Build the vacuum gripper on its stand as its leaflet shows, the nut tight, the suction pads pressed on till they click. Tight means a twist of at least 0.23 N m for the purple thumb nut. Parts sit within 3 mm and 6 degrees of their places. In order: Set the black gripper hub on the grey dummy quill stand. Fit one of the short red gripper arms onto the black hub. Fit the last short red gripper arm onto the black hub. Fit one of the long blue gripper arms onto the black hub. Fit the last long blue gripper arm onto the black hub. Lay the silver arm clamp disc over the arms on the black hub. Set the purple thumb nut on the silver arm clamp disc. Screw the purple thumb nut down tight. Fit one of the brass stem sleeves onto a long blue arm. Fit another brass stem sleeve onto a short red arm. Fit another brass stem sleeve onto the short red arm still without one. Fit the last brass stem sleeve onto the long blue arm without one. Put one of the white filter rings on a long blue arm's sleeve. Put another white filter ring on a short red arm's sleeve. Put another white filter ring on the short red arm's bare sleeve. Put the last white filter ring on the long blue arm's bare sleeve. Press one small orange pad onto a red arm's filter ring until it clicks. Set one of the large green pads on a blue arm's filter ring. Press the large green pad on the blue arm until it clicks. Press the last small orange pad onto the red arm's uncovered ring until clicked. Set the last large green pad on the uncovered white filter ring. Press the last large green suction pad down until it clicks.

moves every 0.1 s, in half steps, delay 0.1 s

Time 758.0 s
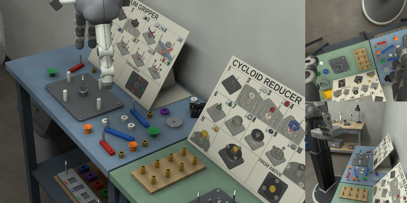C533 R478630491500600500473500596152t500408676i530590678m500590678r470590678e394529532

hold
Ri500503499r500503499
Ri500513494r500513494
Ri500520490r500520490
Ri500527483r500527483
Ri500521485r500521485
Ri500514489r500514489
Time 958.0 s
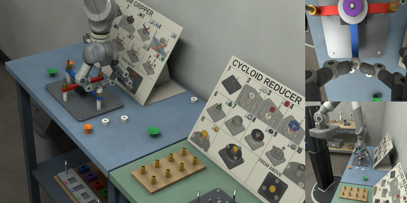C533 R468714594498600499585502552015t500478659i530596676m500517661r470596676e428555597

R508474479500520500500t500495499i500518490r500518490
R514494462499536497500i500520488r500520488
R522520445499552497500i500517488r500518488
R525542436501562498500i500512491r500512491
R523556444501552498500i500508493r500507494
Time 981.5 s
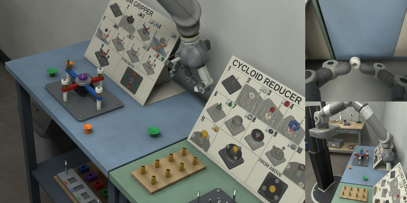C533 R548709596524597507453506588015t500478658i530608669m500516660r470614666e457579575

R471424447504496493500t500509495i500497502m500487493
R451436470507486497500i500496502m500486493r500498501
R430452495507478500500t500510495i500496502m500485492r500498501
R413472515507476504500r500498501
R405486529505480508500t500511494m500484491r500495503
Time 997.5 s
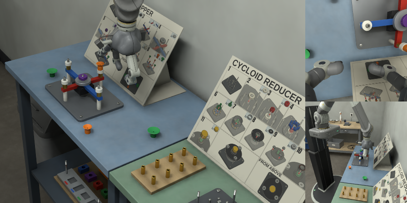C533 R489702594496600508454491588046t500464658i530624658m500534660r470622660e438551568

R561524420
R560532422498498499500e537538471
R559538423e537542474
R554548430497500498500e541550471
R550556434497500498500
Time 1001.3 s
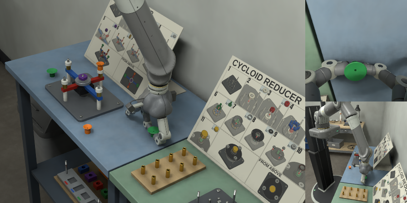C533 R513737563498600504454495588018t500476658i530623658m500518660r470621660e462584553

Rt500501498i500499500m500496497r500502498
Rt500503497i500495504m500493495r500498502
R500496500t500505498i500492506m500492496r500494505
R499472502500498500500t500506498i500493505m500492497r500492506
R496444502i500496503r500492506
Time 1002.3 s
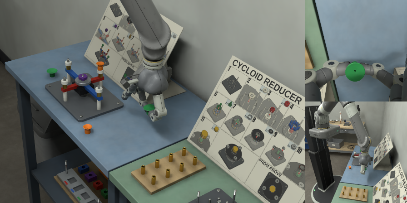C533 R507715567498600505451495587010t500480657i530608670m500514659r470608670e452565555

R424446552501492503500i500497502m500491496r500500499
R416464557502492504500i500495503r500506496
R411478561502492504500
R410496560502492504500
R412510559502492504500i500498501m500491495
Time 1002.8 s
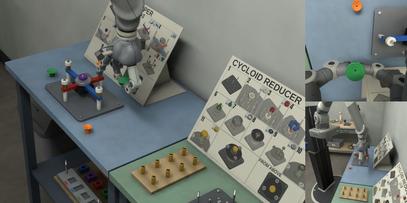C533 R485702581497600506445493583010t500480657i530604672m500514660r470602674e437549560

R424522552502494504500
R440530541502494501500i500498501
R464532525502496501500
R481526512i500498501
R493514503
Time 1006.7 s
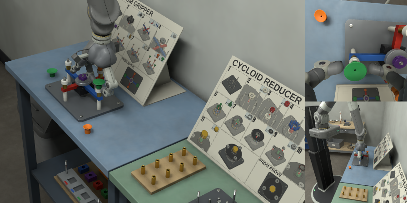C533 R467714595493600505441492580046t500464658i530618663m500533660r470621660e439553572

R497460501
R494470506498500499500i500505496r500501499
R487484520
R477498533498500496500
R478510529i500502498
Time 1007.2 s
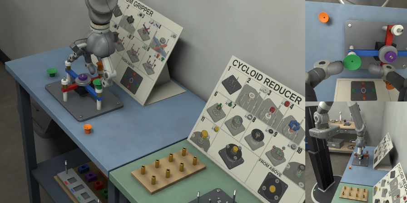C533 R465705596494600504441493580046t500464658i530623658m500533660r470624657e432547571

R485516517
R496516507
R500514500
R500512500
R499514502
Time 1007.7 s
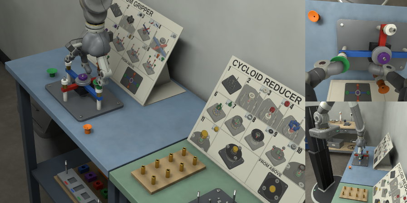C533 R462708600496600503441495581045t500464657i530623659m500533660r470625657e432548577

R499516502t500500501
R499518502
hold
Rt500499503
hold
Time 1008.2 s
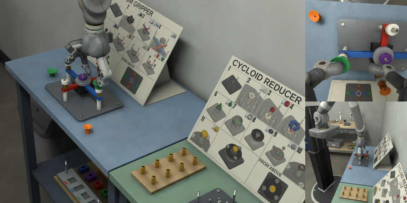C533 R462709600498600502441497581045t500465656i530623659m500533660r470625657e432549579

Rt500499504
hold
hold
R498488499502498501500t500499505
R499466495500498500500t500498505
R500464474500492500500t500499501
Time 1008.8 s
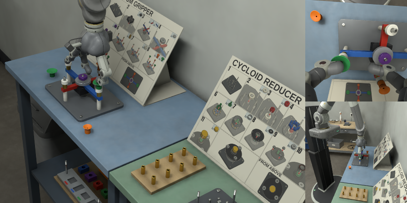C533 R462707600498600501440498580045t500464660i530623659m500533660r470625657e431548579

R497478451502482501500t500500498
R497502432503474502500
R498518419502468501500
R498532412502468501500
R495540412502468501500
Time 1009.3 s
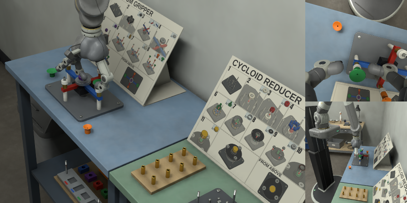C533 R462706584497600502424497565046t500464658i530623659m500533660r470625657e430544567

R496552418502470501500
R496560430501474503500
R498562450499480502500
R499556467500488500500
R499542483498494499500
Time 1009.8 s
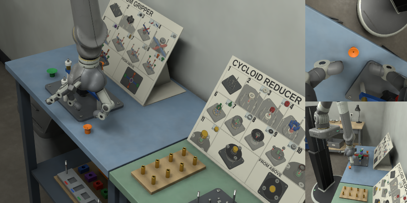C533 R461721565495600502411495545046t500464658i530623659m500533660r470625657e443554553

R500528493498498499500
R500514500
R500504500
hold
hold
R502514501t500503500i500502498m500496500
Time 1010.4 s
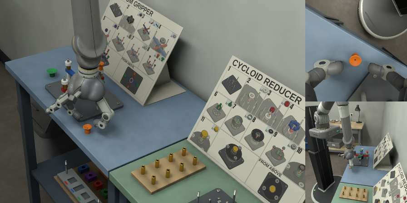C533 R460727563495600502410495543046t500464658i530623659m500533660r470625657e448560554

R501530503t500504500m500495500
R501538503
R500536500m500499500
R500528500501500498500t500503499i500502498m500497499r500498502
R500518500i500503497m500499500r500501500
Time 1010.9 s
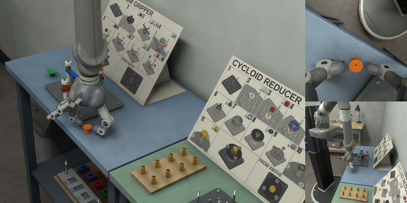C533 R461734564495600502410495543038t500467658i530622659m500529660r470625657e453567557

R500510500i500502498m500496499r500499501
Rt500501500i500504496m500501500r500500499
Ri500505496
Rr500504496
Rt500504500i500503497m500496500r500504496
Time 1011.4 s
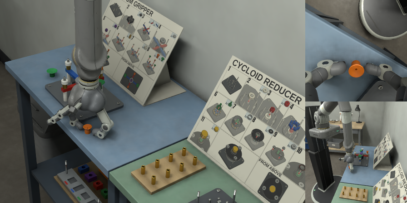C533 R461737564496600502410495543034t500469658i530622659m500527660r470620661e454569558

Rt500505500
R500500500500502500500t500505500m500495500
Rt500504500m500495500
Rm500496500
Rt500503500m500495500
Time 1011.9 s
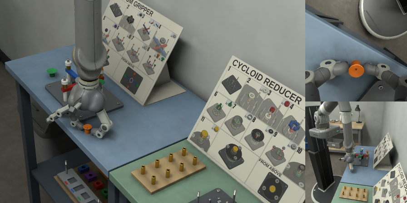C533 R461737564496600502410495544024t500474658i530625657m500522660r470620661e454569558

Rt500503500m500496500
Rt500504500m500496501
Rt500504500m500495501
Rt500500499m500499499
Rt500501498i500497503m500497497r500504497
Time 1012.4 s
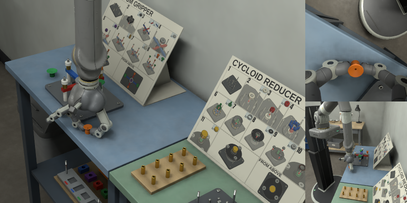C533 R461736564496600502410496544016t500478658i530625657m500517660r470619662e454569558

Rt500502498i500493506m500494496r500499500
Rt500503498i500493506r500495504
Rt500504499i500492506m500493498r500492506
R500494500t500505499i500492506r500492506
R499472502i500492506r500492506
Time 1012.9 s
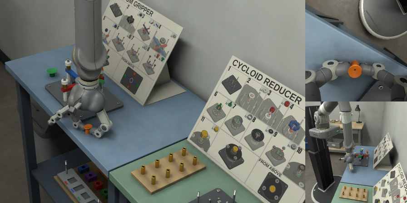C533 R461737564496600502410495544012t500479657i530618663m500514659r470616664e454569558

R497446505500498500500t500505499i500492505m500494498r500492505
R491422515i500492505r500493505
R481408531501500503500t500505498i500492505m500493497e433420499
R470412549501502503500i500492505r500497502e430426511
R461424568501502503500i500493504m500493497r500502499e434438520
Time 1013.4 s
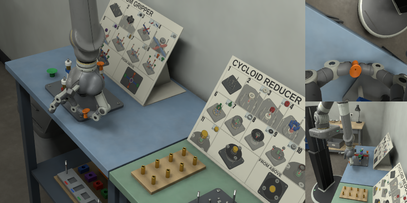C533 R459720567496600502410495543009t500481657i530605671m500513659r470606672e443554556

R455440578502504504500e441454532
R451456585502504504500r500502499e451466538
R446474591501502505500e466482545
R446488591501502505500i500499500m500493497r500501499
R453502581502504504500
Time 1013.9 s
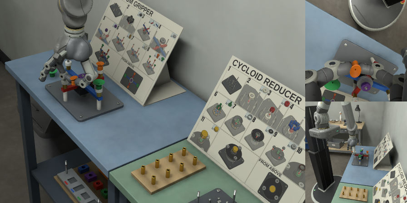C533 R446705589494600503411493546008t500481657i530599675m500513659r470607671e427542566

R461512568i500498500
R476520544i500497501r500503498
R487520520
R496514507502500501500
hold
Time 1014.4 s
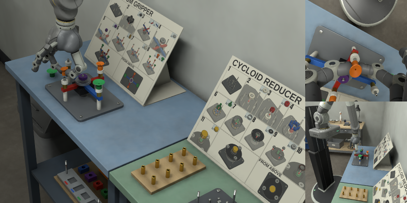C533 R437708604492600504412491547008t500481657i530595676m500513660r470604673e427545578

R500500500502500501500
hold
Rm500491495
hold
R500502500501500503500
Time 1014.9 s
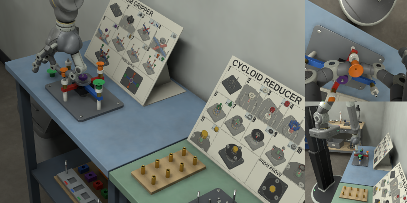C533 R437709605492600505412490547011t500480658i530595676m500515661r470605672e428545578

R501502498501500505500
R501504498
R500504500
R499506502
R500510500
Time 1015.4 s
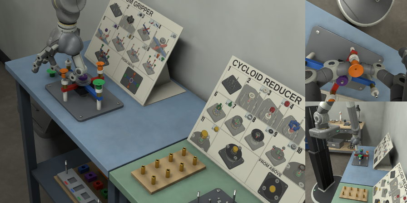C533 R437710604489599505413488547012t500480658i530595676m500515661r470605672e430546576

R501512498
R501510498
R500510500
R500510500
hold
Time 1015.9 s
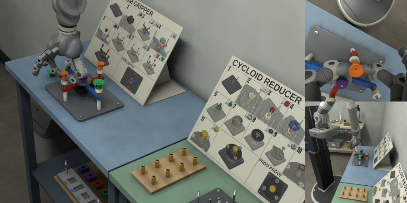C533 R437713604489599505413488547012t500480658i530595676m500515661r470605672e432549578

hold
R498504499t500507498i500502499m500486493r500504497
R498506499t500511495i500504498m500480487r500506496
R498510499t500515493i500503499m500475483r500505497
R498514499i500501500m500475484r500504497
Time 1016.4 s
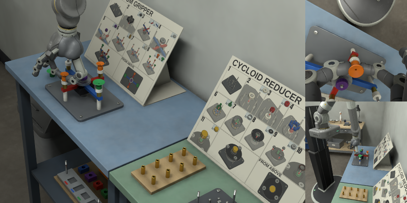C533 R437713604489599505413488547011t500480658i530596675m500515660r470605672e432549578

R500514500i500498501
R500516500i500497501m500475486
Rt500514494m500476487r500496502
R498512499r500494503
R498506499i500499500r500494504
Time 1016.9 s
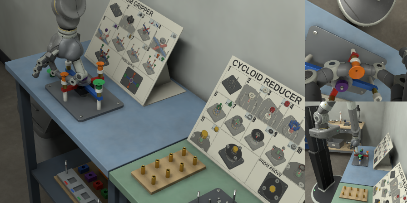C533 R437715604490599505413488547010t500482655i530595676m500515659r470607670e433550579

R498498499r500494503
R498498499
hold
Rr500497501
hold
Rt500511495m500481490r500498501
Rt500504498m500493497r500501500
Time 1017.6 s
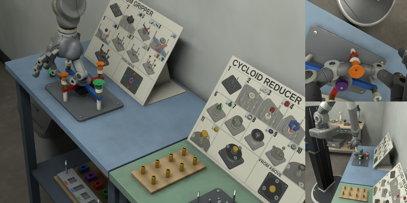C533 R437714605489599505413488547010t500481657i530594676m500515660r470597675e433550578

R498500499t500499500m500500501r500502499
Rt500498500m500501500
Rt500497500m500502500
Rt500496500m500504499
R500500500t500487501i500514493m500514499r500513493
Rt500481501i500520489m500516499r500519489
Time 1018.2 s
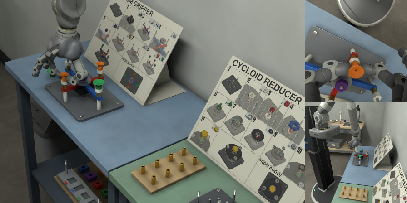C533 R437714604489599505413488547017t500478657i530594676m500518660r470598675e433550578

R502496501t500485501m500512500r500517489
R501476503t500494500i500514490r500511491
R496452507500498500500t500500501i500511492r500505496
R486434527498490499500t500502500i500509493r500505496
R478430552499484497500i500506495r500505496
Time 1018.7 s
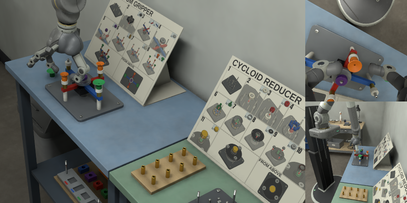C533 R437710605489599505413488547048t500462657i530616663m500533660r470616665e429546576

R469448577499478497500t500501500r500505496e442472526
R461472591499474497500r500505496
R459498594499472497500
R460518593499472497500
R461540586499474497500
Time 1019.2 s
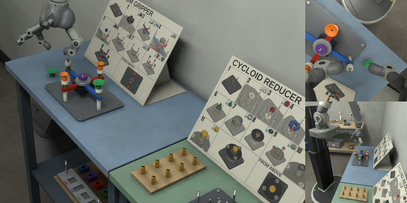C533 R428698625492600502404491527046t500464658i530624657m500534660r470623658e416540584

R465558580499476497500
R471572567502480497500
R476580551502484497500
R484578535501488498500
R490570520501494498500
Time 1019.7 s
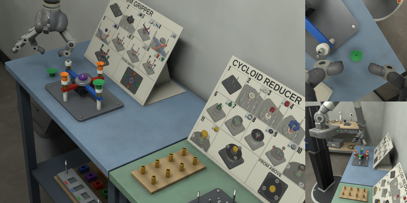C533 R420712644494600500401494508046t500464658i530624657m500534660r470625657e417554607

R495550509
R499530502503498499500
R501514498
hold
hold
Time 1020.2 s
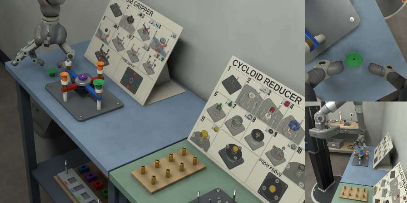C533 R418727648494600500400494502046t500464658i530624657m500534660r470625657e418564616

hold
R500514500
R502530501
R502538501
R502536501
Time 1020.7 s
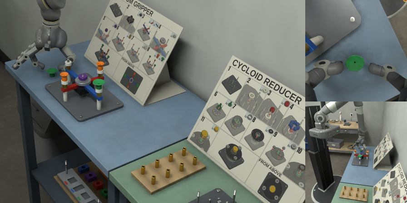C533 R418731648494600500400494503046t500464658i530624657m500534660r470625657e419567618

R500528500501500498500
R500518500
hold
R500502500
hold
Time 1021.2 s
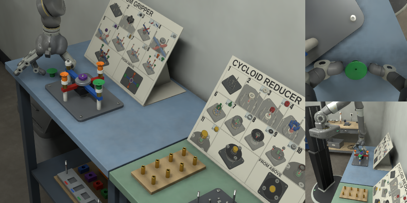C533 R418736648495600500400495503046t500464658i530624657m500534660r470625657e419572622

hold
R500500500500502500500t500503500m500496500
Rt500504500m500495500
hold
Rt500506500m500495500
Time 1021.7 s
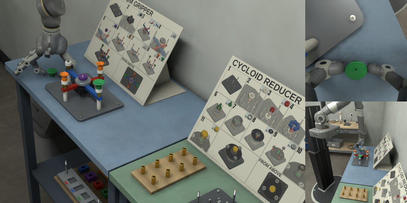C533 R418736648495600500400495504040t500467658i530624657m500530660r470625657e419572622

Rm500495500
Rt500504500
Rt500503500m500495500
Rt500503500m500496500
Rt500503500m500496500
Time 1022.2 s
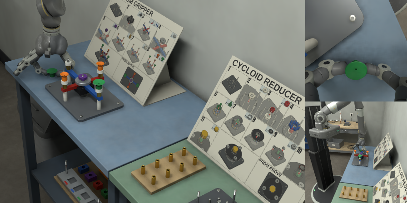C533 R418737648495600500400495504028t500472658i530624657m500524660r470625657e419572622

Rt500504500m500496500
Rt500504500m500496500
Rt500504500m500496500
Rt500504500m500496501
Rt500504500m500495501
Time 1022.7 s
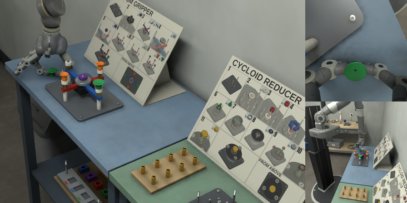C533 R418736648495600500400495504018t500477658i530624657m500518660r470625657e419572622

Rt500500499m500499499
Rt500502498i500497503m500496496r500497503
Rt500503497i500494505m500493495r500493506
R500496500t500504497i500492506m500493496r500493506
R500478500t500505498i500492506m500493498r500492506
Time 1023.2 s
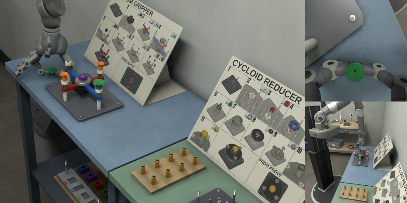C533 R418736648495600500400495504011t500479657i530620660m500514658r470620661e419572622

R501456498t500505499i500492506r500492506
R506432494i500492505m500494498r500492506e492444460
R512416491t500506498i500492505m500492497r500492505e495434443
R519410484499500502500i500492505r500492505e503434429
R531414477500502504500i500493504m500491496r500493504e509440424
